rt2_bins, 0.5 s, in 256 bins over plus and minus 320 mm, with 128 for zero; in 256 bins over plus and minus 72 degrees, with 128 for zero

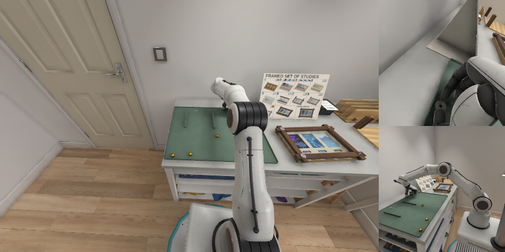R 828 -31 2, 24 2 -97, 11 -99 1, 6, tips 24 45 154, 26 84 156, 9 61 102, -14 57 91, -30 55 82. Base. Camera 23 168 609, 70 10 -71, 15 -99 0

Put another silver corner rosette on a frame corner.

0 128 128 146 128 128 128 255 128 128 128 128 127 128 128 128 125 128 128 125 128 129 126 128 128 128
